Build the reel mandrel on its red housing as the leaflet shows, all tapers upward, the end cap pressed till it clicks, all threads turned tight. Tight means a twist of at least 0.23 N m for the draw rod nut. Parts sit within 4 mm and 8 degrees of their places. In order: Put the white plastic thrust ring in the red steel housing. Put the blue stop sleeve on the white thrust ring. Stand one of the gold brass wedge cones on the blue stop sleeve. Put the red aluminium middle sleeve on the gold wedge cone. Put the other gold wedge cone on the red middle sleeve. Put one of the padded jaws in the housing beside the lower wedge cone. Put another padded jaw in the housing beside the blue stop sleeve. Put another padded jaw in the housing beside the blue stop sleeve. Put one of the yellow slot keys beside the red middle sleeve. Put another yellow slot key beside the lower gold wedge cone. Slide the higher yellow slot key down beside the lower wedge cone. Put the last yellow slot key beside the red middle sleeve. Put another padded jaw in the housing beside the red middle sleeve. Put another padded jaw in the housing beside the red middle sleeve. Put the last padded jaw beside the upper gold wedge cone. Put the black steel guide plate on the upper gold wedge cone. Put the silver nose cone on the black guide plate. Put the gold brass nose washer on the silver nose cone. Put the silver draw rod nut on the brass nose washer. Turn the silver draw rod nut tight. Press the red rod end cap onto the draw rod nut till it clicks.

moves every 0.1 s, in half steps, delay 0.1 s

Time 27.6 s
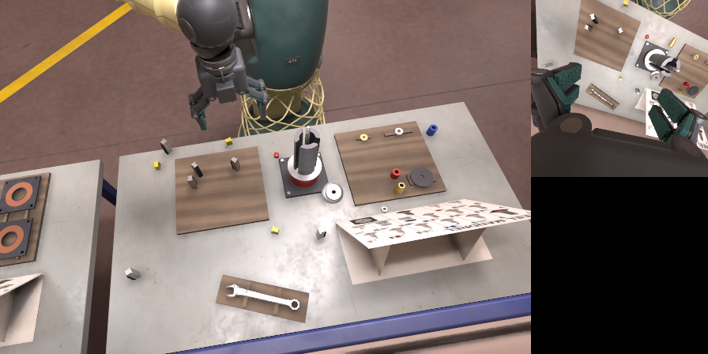C564 R477635349501600501598499521112e397601435

hold
R514500508
R535500516500500500460
R564498527500498500460
R588498539500496500460e542478497
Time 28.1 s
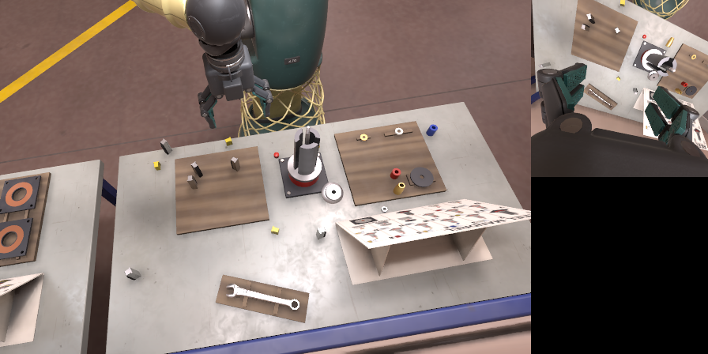C564 R482635351501600501598499521091e399600435

R606500548500494500470e550478495
R612500549500490500500e558476494
R617500553500484500500e564478493
R621500554500478500500e567480490
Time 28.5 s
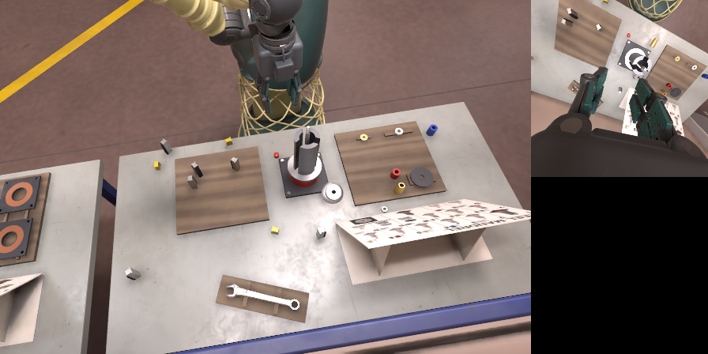C564 R505635362500600501596500527049e410595435

R621500554500474498500e571482488
R619500552500472498500e573486485
R617500553502468500500e576490485
R619500552502468500500e581492486
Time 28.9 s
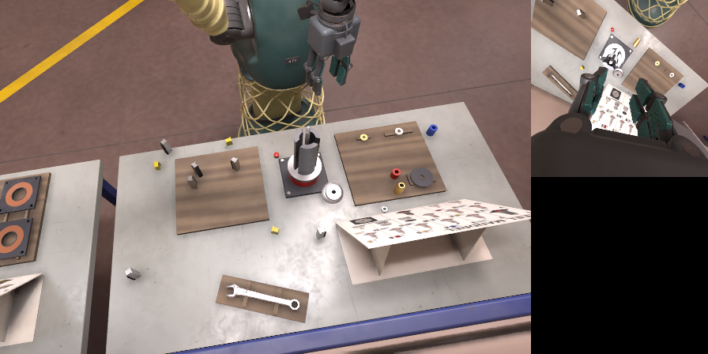C564 R531635373500600500589500546049e426590432

R621502554500468498500e583494486
R621502554500468498500e585496487
R619500552500468498500e590498490
R619500552502468498500e594502492
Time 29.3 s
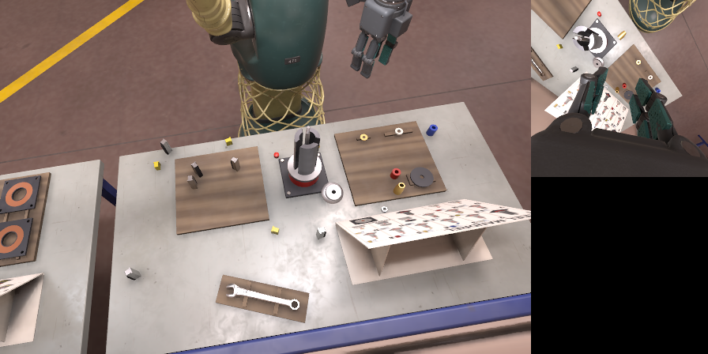C564 R558635385499600500575500566049e445589429

R619500552502468500500e594506494
R617500553500468500500e599508495
R617508553500470498500e599512497
R615518553500470498500e595516500
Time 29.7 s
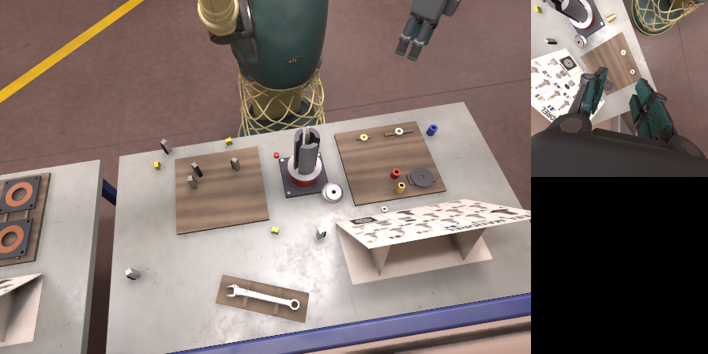C564 R584635396499600501557500582049e467589428

R599540546500470498500e582522494
R579564535500472498500e563526487
R552590521500472498500e538530475
R528612511500470498500e518534462
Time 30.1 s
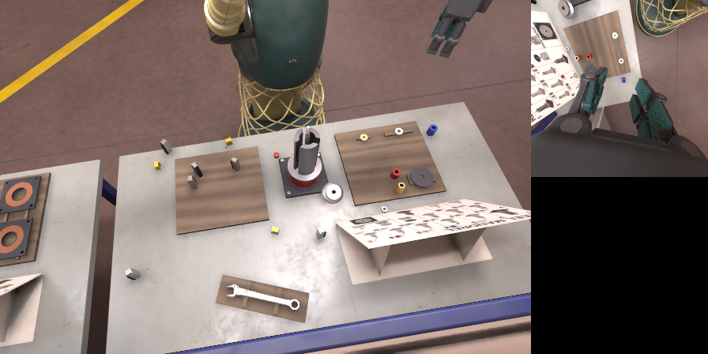C564 R604646406499600500537500593049e485594427

R511624504500470498500e502536455
R502630500500468500500e500540451
R498630498500468500500e499544449
R498628498500470498500e502546451
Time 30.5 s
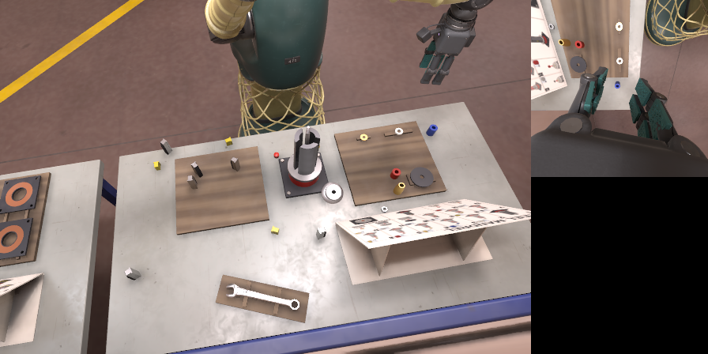C564 R607673407499600500514500599049e488602418

R498628498500472498500e506548454
R498628500500474500500e513550459
R500628502500478500500e518550462
R500626500500484500500e520548466
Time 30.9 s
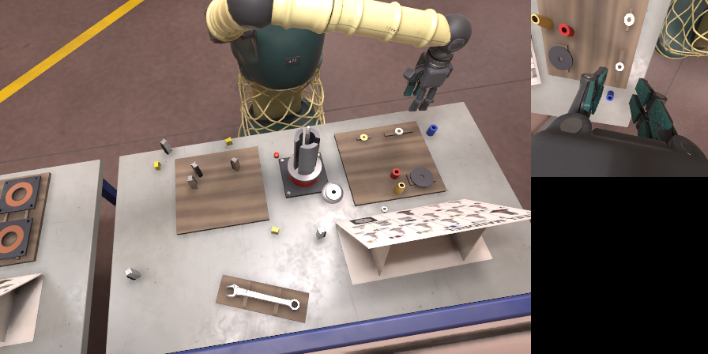C564 R607702407500600500493500600049e490613408

R500614500500490500500e520544472
R498598500500494498500
R500574500
R500552500
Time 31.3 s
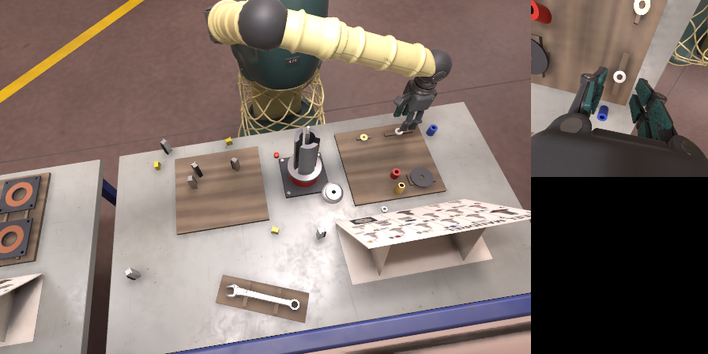C564 R606726406500600500486500599049e495623402

R500530500500500500500
R498512500
hold
hold
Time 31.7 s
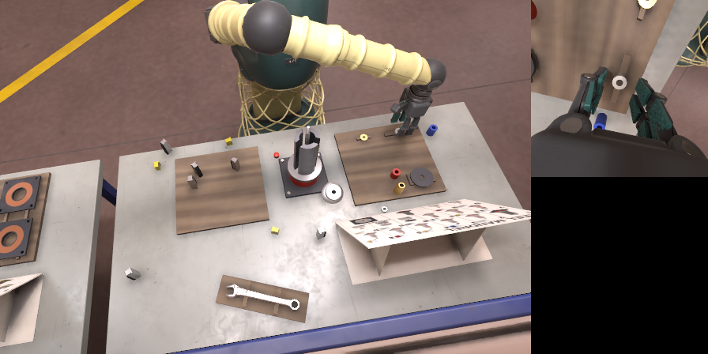C564 R606732406500600500486500599049e497625401

hold
hold
R502512500e503512493
R502526500
R500532500
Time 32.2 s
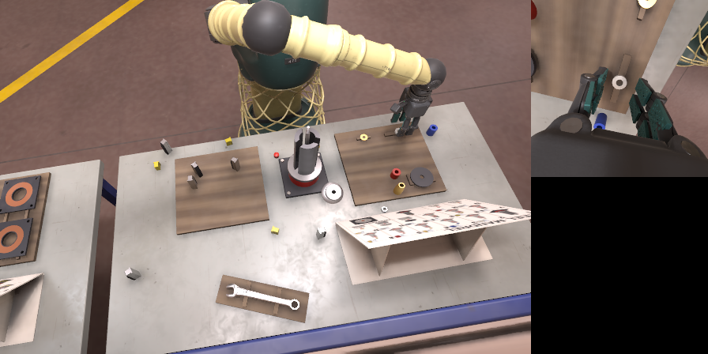C564 R606732406500600500486500599049e497626400

R500526500
R498514500
hold
R500500500
